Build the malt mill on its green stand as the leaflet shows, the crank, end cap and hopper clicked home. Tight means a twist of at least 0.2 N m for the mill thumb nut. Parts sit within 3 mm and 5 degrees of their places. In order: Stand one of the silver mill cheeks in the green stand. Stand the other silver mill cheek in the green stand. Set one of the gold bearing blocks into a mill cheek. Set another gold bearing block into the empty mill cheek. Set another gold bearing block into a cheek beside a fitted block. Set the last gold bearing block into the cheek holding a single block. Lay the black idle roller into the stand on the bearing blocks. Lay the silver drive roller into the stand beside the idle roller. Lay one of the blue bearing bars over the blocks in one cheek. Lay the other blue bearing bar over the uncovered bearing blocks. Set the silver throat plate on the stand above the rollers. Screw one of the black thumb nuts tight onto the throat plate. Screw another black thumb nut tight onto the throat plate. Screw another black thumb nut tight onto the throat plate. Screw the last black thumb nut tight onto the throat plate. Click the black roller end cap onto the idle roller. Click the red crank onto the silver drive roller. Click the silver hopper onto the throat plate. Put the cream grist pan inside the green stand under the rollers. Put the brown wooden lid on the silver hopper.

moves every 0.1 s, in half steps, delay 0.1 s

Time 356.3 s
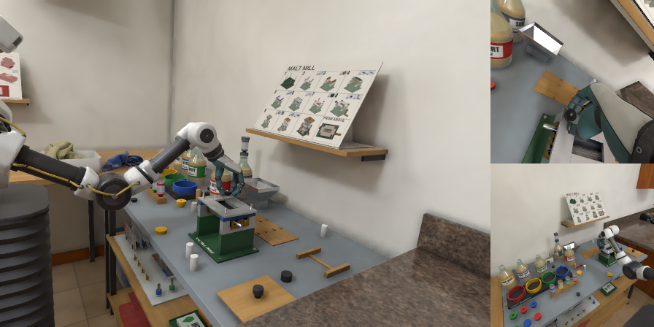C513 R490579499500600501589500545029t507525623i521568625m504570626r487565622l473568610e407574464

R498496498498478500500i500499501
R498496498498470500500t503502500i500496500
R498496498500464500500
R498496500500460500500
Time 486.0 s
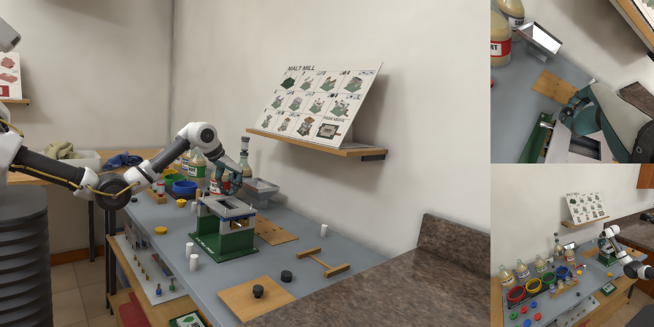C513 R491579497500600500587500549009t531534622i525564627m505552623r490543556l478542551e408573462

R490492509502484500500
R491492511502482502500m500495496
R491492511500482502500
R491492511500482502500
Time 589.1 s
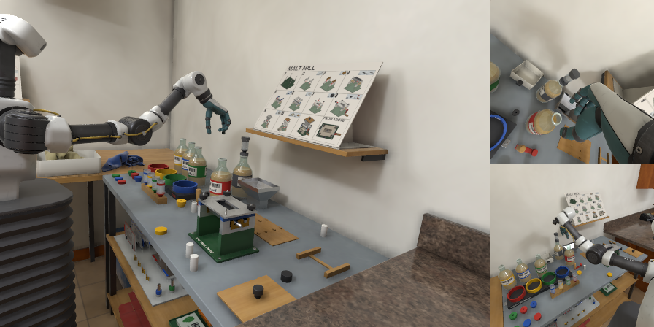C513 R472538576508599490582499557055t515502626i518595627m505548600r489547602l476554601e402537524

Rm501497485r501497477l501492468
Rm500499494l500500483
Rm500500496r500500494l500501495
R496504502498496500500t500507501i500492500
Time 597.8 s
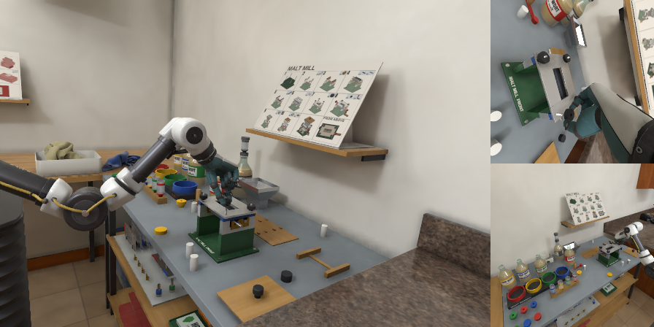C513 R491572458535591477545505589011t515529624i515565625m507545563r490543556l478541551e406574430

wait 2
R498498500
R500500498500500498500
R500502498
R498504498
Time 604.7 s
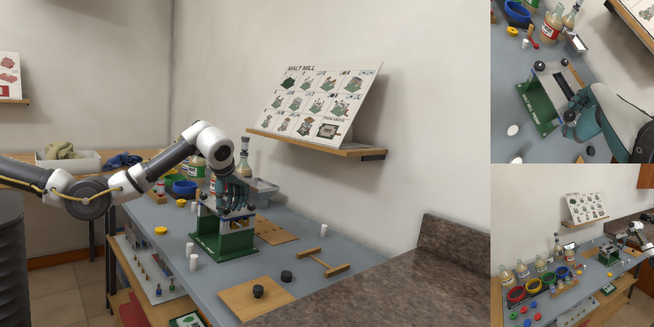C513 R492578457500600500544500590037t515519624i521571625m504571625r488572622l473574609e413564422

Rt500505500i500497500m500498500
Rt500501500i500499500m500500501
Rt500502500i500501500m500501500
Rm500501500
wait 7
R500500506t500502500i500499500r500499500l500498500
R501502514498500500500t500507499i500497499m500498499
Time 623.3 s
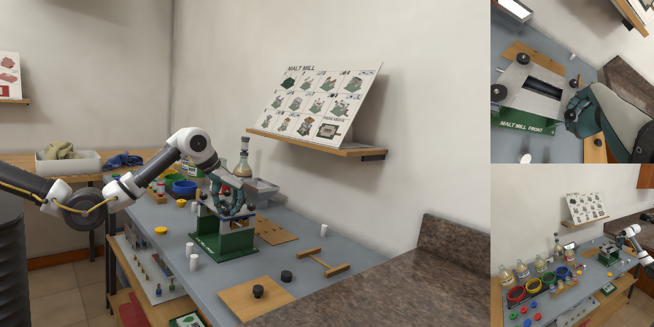C513 R492579458500600500596500529017t511531623i522562626m504563625r487557622l473559610e405575432

R500496496500542500500t511538481i498476490m501487495
R500496496498540500500t513540480
R500494496498532500500
R500494502500522500500t513538480
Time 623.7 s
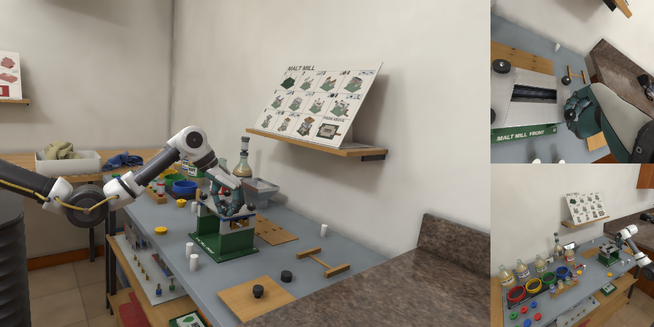C513 R492579457500600500600500502011t510533623i531556624m504562625r487557622l473559610e403574437

R500494502500516500500t514538480i489481490m500487494
R500494500500514500500
R500494500500514500500t516538480i490479490m501486494
R500494494498516500500t520538479i494478489
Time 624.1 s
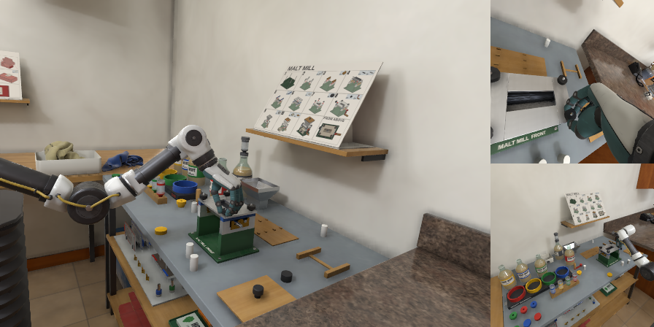C513 R492579458500600500600500491013t506533622i525558625m503564625r487557622l473559610e403573439

R500494494498524500500
R500494494498534500500t522539479m501484493
R496496500500496500500
Rt524539479i494477489
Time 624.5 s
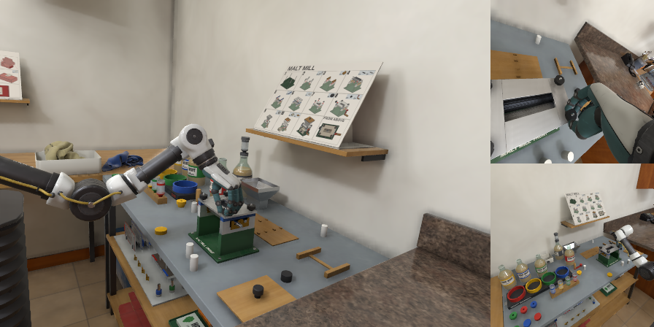C513 R492579458500600500597500476013t505534622i525558625m503565626r487557622l473559610e403572441

hold
R498496498
Ri494475487
Rt517533485i494479490m502487495
Rt508513496i497492497m501495498
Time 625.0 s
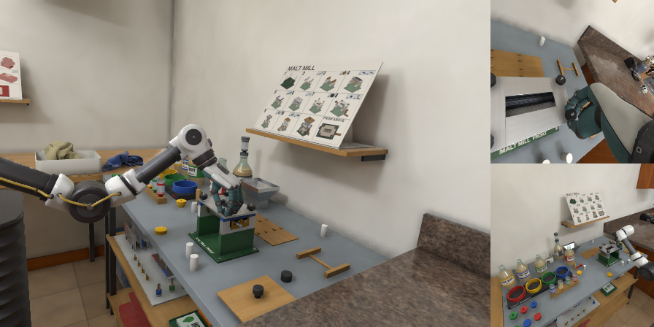C513 R491579458500600500599500486013t507533623i525559625m503564625r487557622l473559610e403573440

Rt501499500i501501500m500501500r500501500l500501500
Rt502497500i502503500m500503500r500503500l500503500
Rt502496500i502505500m500504500r500506500l500506500
Rt505489501i500513500m500510500r500511500l499514500
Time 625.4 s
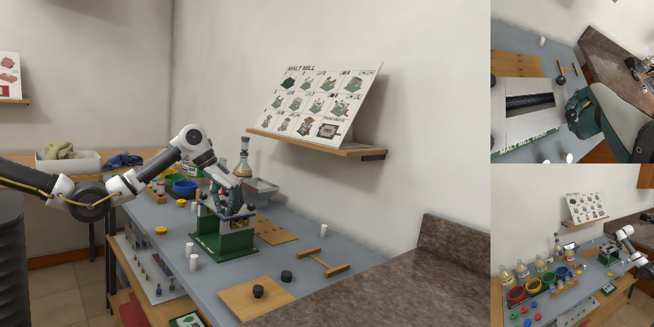C513 R491579458500600500599500486018t506531623i526560625m503566626r487558622l473560610e403573440

Rt507489502i497513500m501507500r500510500l500512500
Rt506494502i496508500m501502500r500509500
R496492502t504499501i496501500
R496474502t502502500
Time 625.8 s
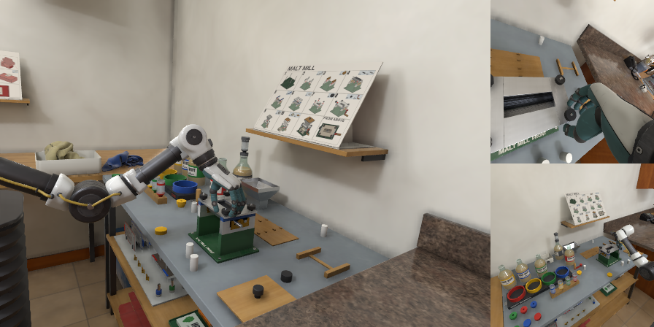C513 R492579458500600500599500485039t513520624i524574625m504574626r487569622l473573610e403573440

R498452498
R509448477502500500500
R519466449504502500500
R529496414506502500500
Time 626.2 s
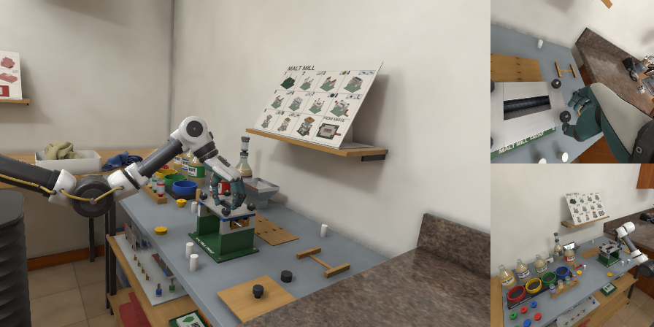C513 R493572455500600501599500485035t515522624i521572625m504572626r487571622l473574610e406568438

R534520392508502498500
R531534378508500498500
R527534374508500496500
R521530373506500494500
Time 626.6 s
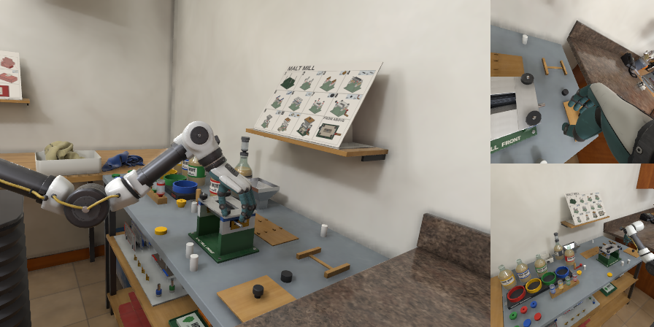C513 R499576437500600505599501484035t515522624i521572625m504572626r487572622l473574610e409571424

R515526371506500494500
R507520369504498494500
R501514368502496492500
R491506366501494490500
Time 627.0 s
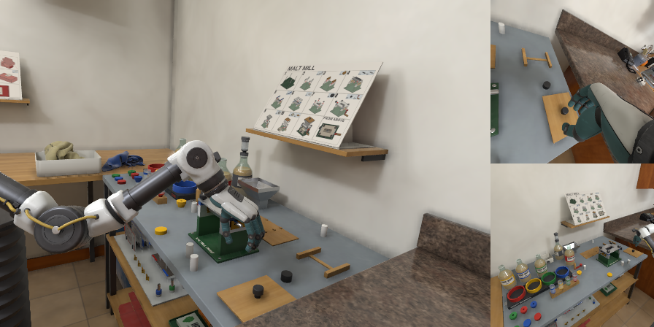C513 R503582409504600509599497485035t515522624i521572625m504572626r487572622l473574610e407575393

R483498373501492490500
R476494393499488490500
R474496421500486492500
R478504457500488496500
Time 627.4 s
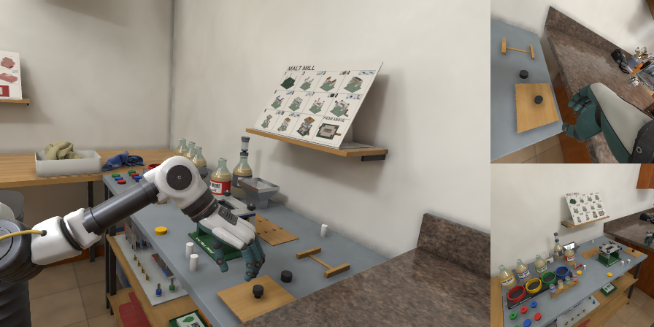C513 R500583386510599509599490492035t515522624i521572625m504572626r487572622l473574610e397569364

R485512483502492498500
R492512496
hold
R496498500
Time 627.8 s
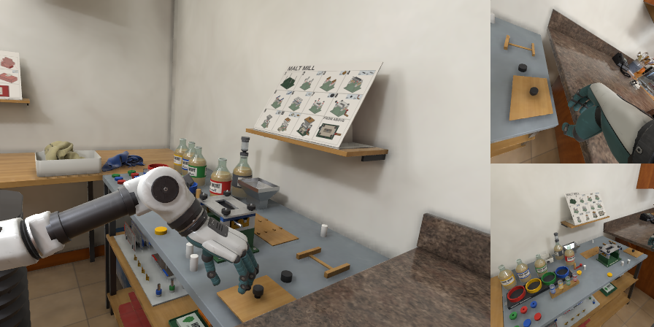C513 R498585382511599510599489496035t515522624i521572625m504572626r487572622l473574610e393565356

hold
hold
B500499503
B499494512
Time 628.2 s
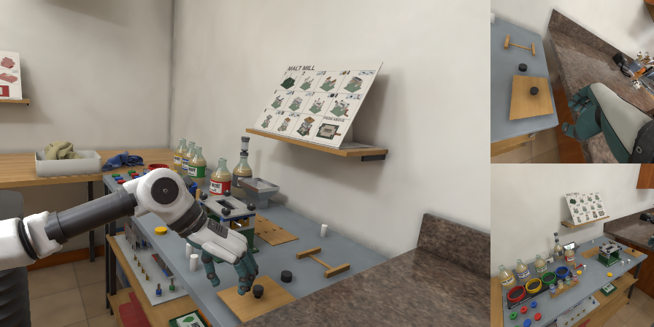C513 R498586382511599510599489496035t515522624i521572625m504572626r487572622l473574610e393565356

B497487526
B495480541
B495473553
B494468562
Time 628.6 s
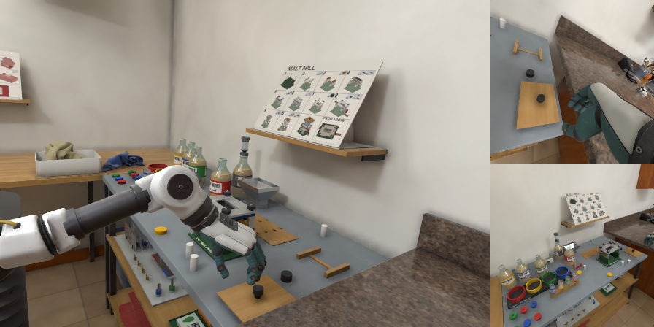C513 R505586394510599511599489505035t515522624i521572625m504572626r487572622l473574610e405565359

B493465569
B493464573
B494463575
B494464571
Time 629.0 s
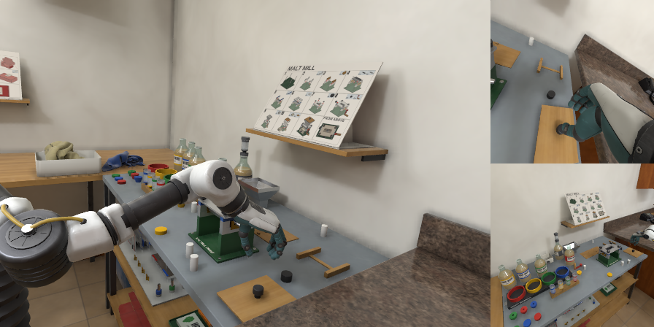C513 R517586422508599513596489526035t515522624i521572625m504572626r487572622l473574610e427565369

B494467565
B495472556
B496478545
B496484532
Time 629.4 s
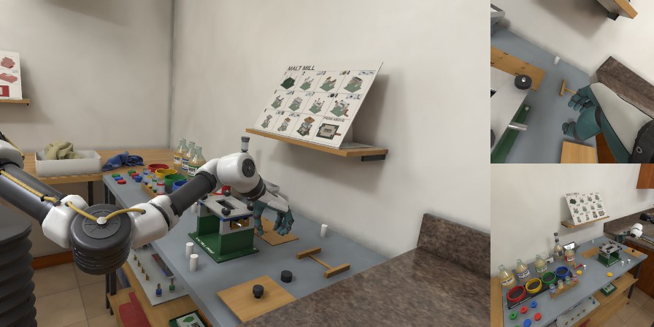C513 R523586450505599515590489543035t515522624i521572625m504572626r487572622l473574610e443565380

B498492518
hold
hold
hold
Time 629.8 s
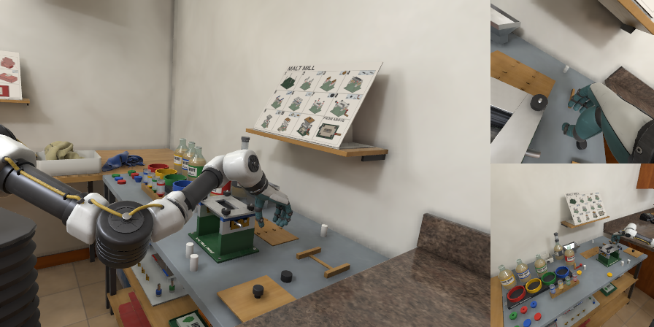C513 R523585457505599515587489547035t515522624i521572625m504572626r487572622l473574610e446565382

hold
hold
hold
hold
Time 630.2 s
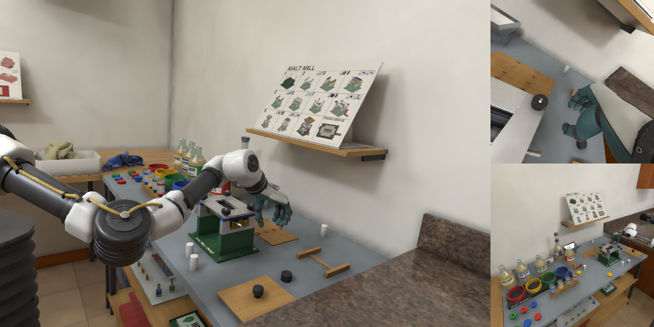C513 R524586457504599515587489547035t515522624i521572625m504572626r487572622l473574610e446565382

hold
hold
Rt500497501i500505501m500501500r500499500
Rt500486502i501515502m500510501r501487493l501494498
Rt500475501i502527501m501523502r502473477l504476489
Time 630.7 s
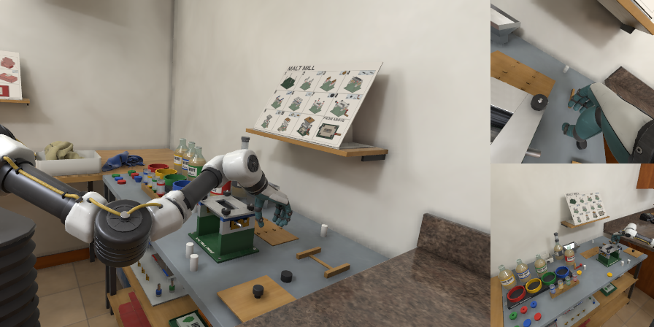C513 R523586457505599515587489547038t515520625i521575626m504573626r487571622l473574610e446565382

Rt500471498i502527498m502530500r503471457l506466470
Rt501479496i501518496m502524498r502482455l504473456
Rr501494472l501489463
Rl500499482
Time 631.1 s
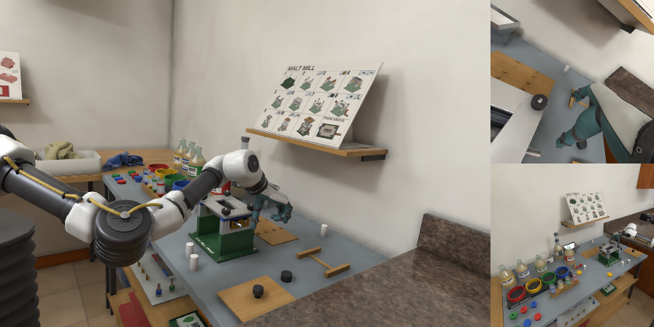C513 R523586457505599515588489547094t515492624i523601626m505601627r490540580l479539580e446565382

Rt500498500r500501495l501500495
Rl501501497
R498496498t500506502i501500500m500496500
R507506484498504500500t500517502i501491500m500488500
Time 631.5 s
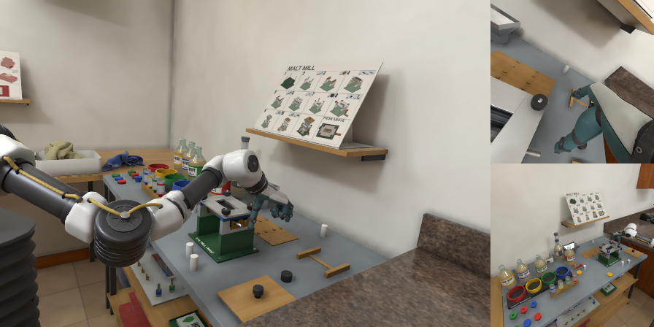C513 R523586457505599515587489547096t515488623i523601626m506606625r490540567l479539560e446565382

R520520467494510502500m500488500
R533538442490516505500t499511500i500493499m500488500
R540550428488520505500t499509499i500493499m500488500
R542552420486520505500t500510499i500490499m500488500
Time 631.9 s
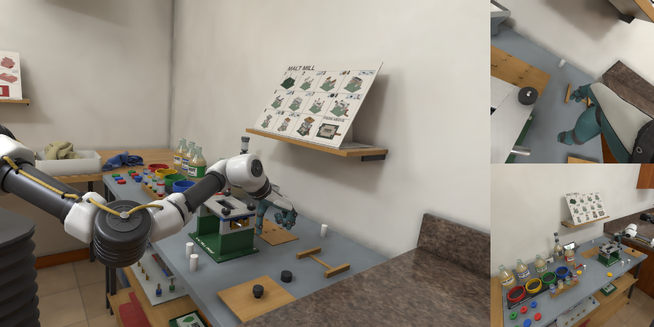C513 R528591449503599510591493541072t515505625i524592626m506592625r490540567l479539559e446565381

R536546424486520505500t500512500i500489500m500488500
R525536437488516505500t500505500i500489500m500494500
R515526451492512502500t500503500i500495500m500495500
R506512470494506500500t500502500i500496500m500496500
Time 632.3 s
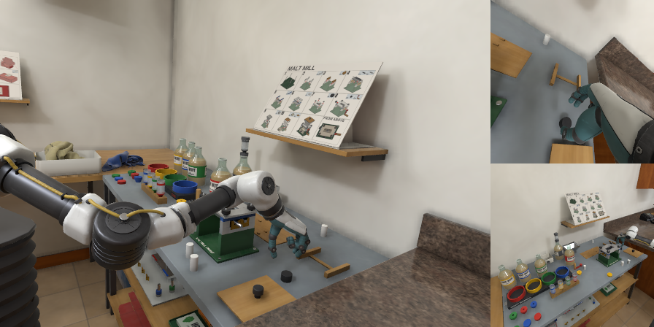C513 R535601435500600502595499530048t515515624i524578625m506579625r490540567l479539559e445565381

Rt500499500i500499500m501500500
Rt500507499i500495499m500497499r500500499
Rt500502500i500499500m500499500
Rt500507499i500497499m500496499
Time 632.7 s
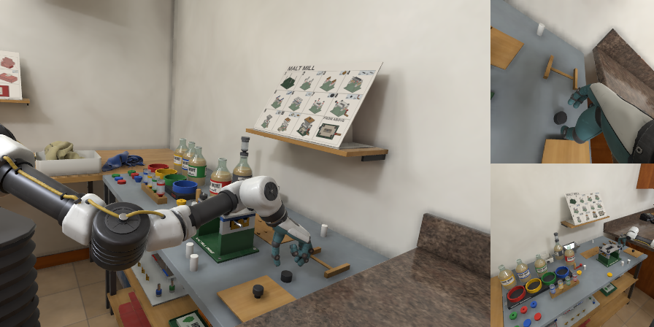C513 R536602433500600500596500528042t515518624i524574625m506576625r490540566l479539559e445565380

Rt500499501i500501501m500500501
hold
hold
Rt500499500
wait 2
R496518498
R496538498502502500500
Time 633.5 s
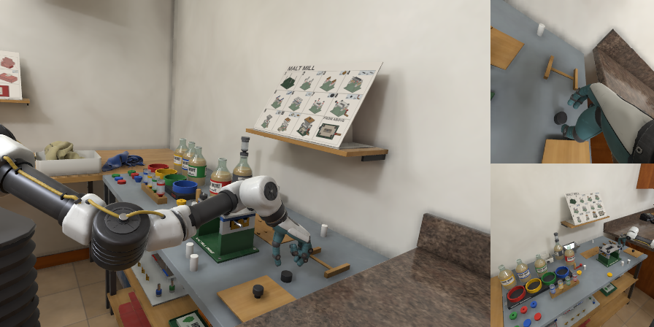C513 R536602433500600500596500528042t515518625i524575626m506576626r490540566l479539559e445566381

R496550498
R496542498t500506500i500493500m500494500
R496524498
R496506500500498500500i500493500m500494500
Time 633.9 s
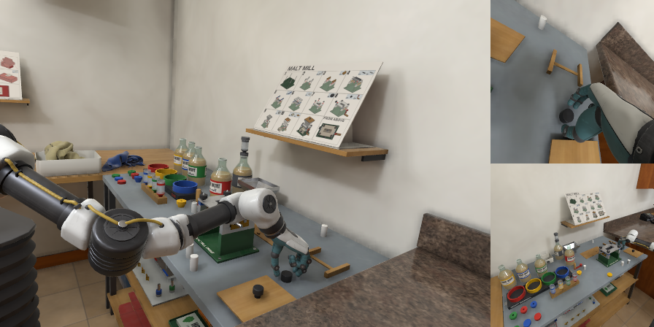C513 R536611433500600501596500527040t515519625i524574626m506575626r490540566l479539559e444569382

R496496498500500500500t500505500i500493500m500494500
Rt500505500i500493500m500494500
R496496498t500505500i500493500m500494500
Rt500500499i500498499m500494499
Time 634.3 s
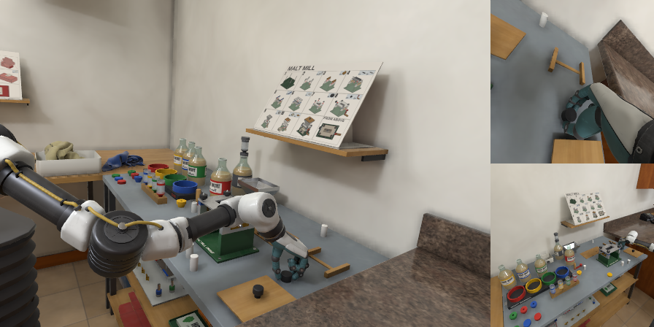C513 R536612433500600501596500527025t515526625i524565626m506566626r490540566l479539559e444570382

Rt501506498i499495498m500498498
Rt502515496i499493497m500495497r500500498l500500498
Rt502523494i498490497m500493497r500500497
Rt502523494i498489497m500492497l501500497
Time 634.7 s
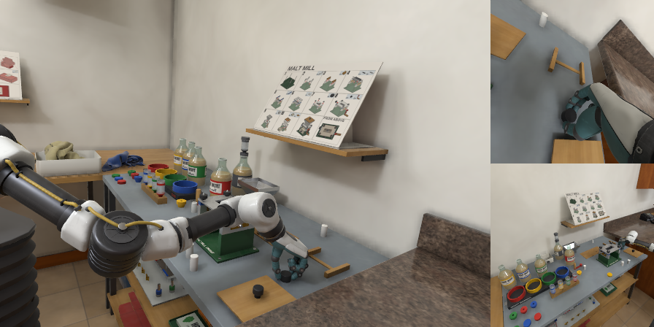C513 R536612433500600501596500527023t515526624i524563625m506564625r490540565l479539558e444570382

Rr500500497
R496484498i498488496r500500497l501501498
R496462498l500500498
R498436504496498496500r500500497l500500498
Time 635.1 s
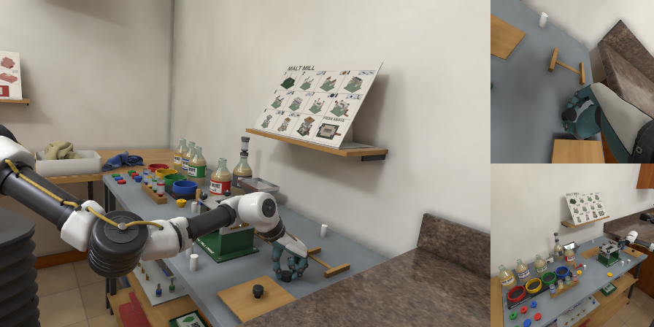C513 R536611433500600501596500527022t515527624i524563626m506564625r490540561l479540555e444569381

R501414514490496493500
R501400524479494487500r500501497l500501498
R496392530469492486500
R486400537461490486500
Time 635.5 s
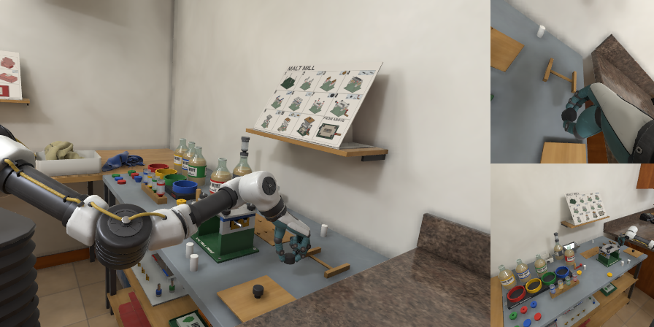C513 R537595436506599491595497530021t514527624i524563626m506564625r490540558l479540553e446568391

R476418541459490490500r500501498l500501498
R465436550456490492500
R455450559454490497500
R446460571450488499500t503521494r499502499
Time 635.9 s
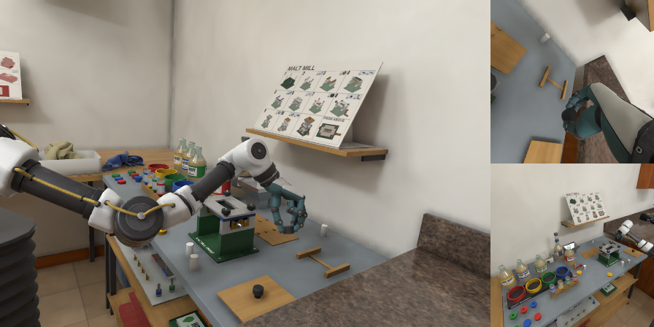C513 R534581442513594469593499536021t514527624i524563626m506564625r490541556l478541551e445570408

R434464580448484501500
R425466590446482501500
R417466597446482501500
R411466601444480501500
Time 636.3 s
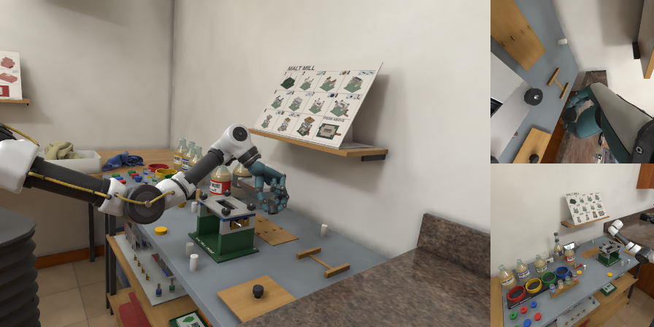C513 R523573456517579441589513543021t515527624i524563626m506564625r490543556l478541551e437569434

R409468601444480499500
R407472601446480497500
R405476601448478495500
R403482599450478495500
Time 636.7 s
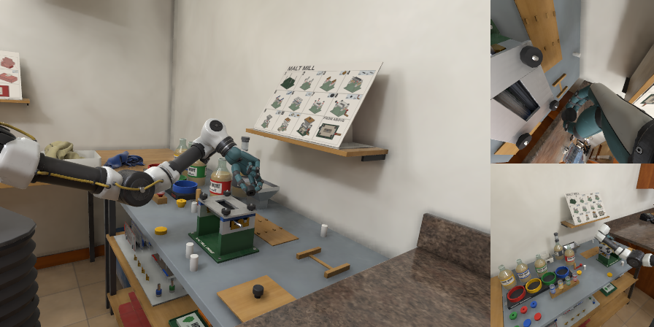C513 R504566478528548417582532547021t515527624i524563626m506564625r490543556l478541551e420565458

R403492599452478493500
R407510597453478491500
R411534593455476490500
R420560582462476492500
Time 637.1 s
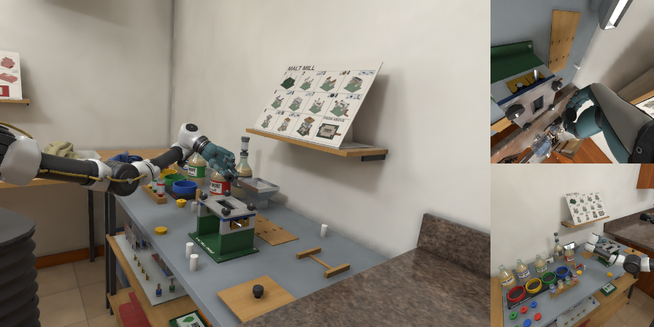C513 R486565498543518412577543547021t515527624i524563626m506564625r490543556l478541551e405564468

R433586566472480494500
R454598541482486495500
R473594518490490499500
R490570499
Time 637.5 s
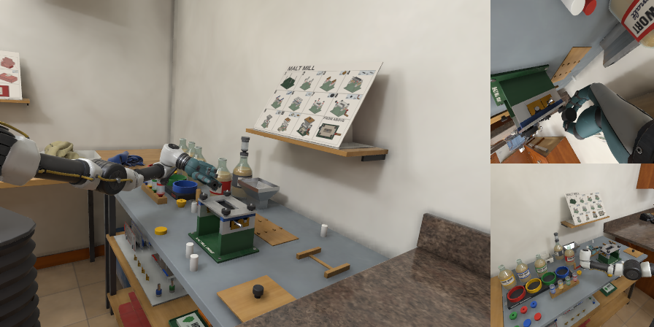C513 R476579510554501416573549547021t515527624i524563626m506564625r490543556l478541551e399566470

R501540486
R505518484
hold
Rt504521493
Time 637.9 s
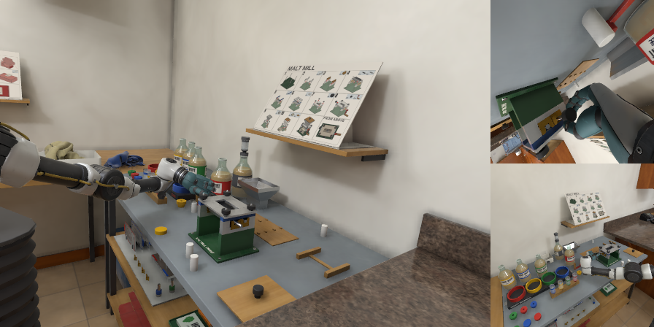C513 R476590509556499417572550548021t515527624i524563626m506564625r490543556l478541551e398570468

hold
hold
hold
R498494494502500502500
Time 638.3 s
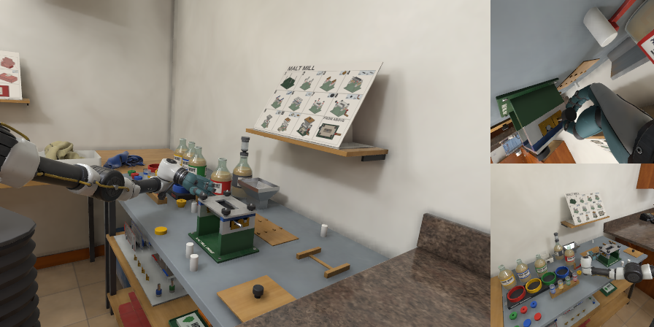C513 R476590508556500417572550548021t516528624i524564626m506564625r490543556l478541551e398570468

R498494492504498504500
R497494490504498504500
R499496490
R501496490
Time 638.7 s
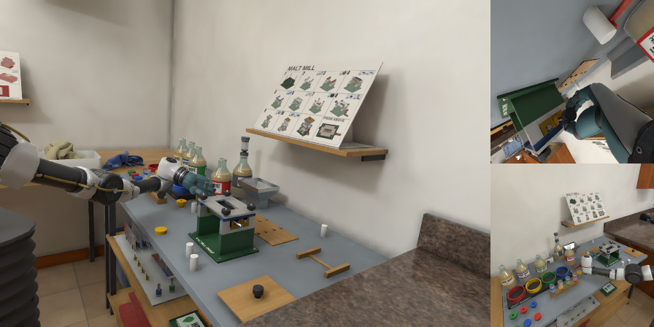C513 R476590508557502418571550550021t516528624i524564626m506564625r490543556l478541551e397573467

R503496490
R503496490
R503496490
R503496488
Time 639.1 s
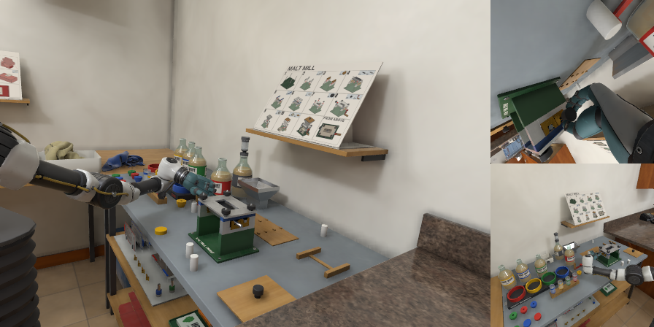C513 R477590506557503418570550550021t516528624i524564626m506564625r490543556l478541551e398575465

R505496488
R505496488
R505496488t502520494i498487496
R503496488
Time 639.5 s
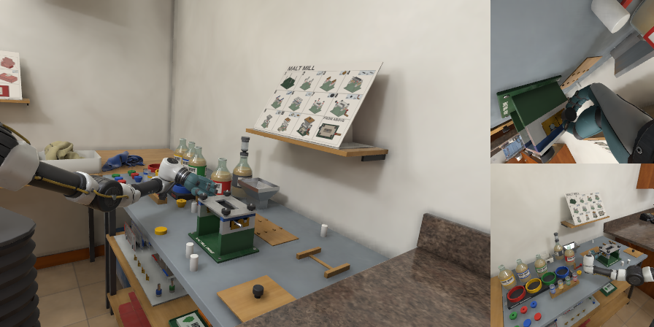C513 R479590504557503418570550550021t516528624i524564626m506564625r490543556l478541551e398577464

R503496488
R505496488
R507496486
R509496483
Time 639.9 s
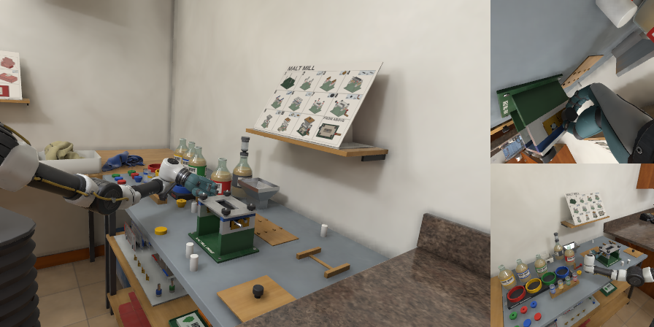C513 R479590503557503418570550550021t516528624i525564626m506564625r490543556l478541551e399579463

R511496479500500500500
hold
R498496498
R498496498
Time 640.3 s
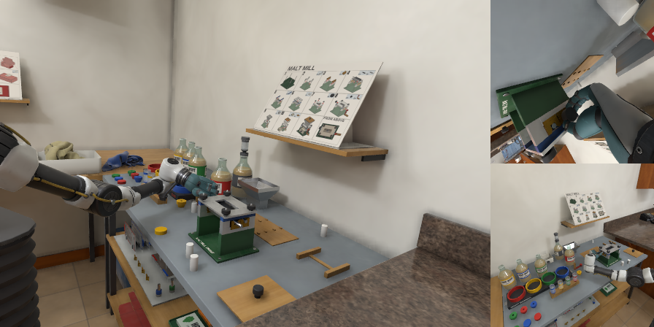C513 R479590502557503418570550551021t516528624i525563626m506564625r490543556l478541551e399580462

hold
hold
hold
hold
R498496496
